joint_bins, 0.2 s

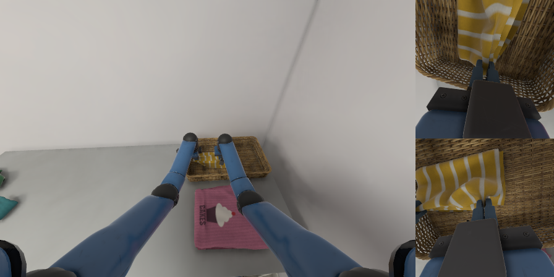R joints -13 39 63 -3 -85 9, 711 -87 896, 31 2 -95, 5 -100 0, 7. L joints -12 43 54 1 -82 -76, 721 76 884, 26 -7 -96, -97 -4 -26, 13. Torso joints 668. Base. Head 0 42. Camera 114 0 1601, 74 0 -67, 0 -100 0

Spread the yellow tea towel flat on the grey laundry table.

128 128 127 128 129 128 19 128 127 129 128 128 128 18 128 128 128 128 128 128
